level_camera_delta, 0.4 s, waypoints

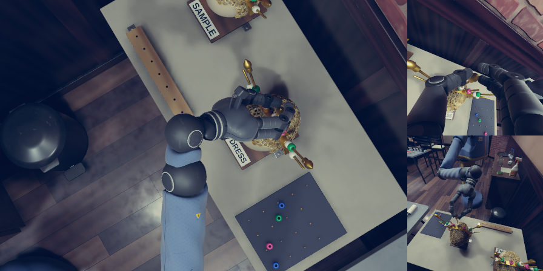R 156 1134 169, 78 56 27, 56 -43 -71, 10, tips 0 -17 177, 15 14 177, -15 17 178. Base. Camera 1520, -1 100 9, 100 1 0

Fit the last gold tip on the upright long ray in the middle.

R499503501500500500490t500505498i500499499m500492497 B500500500
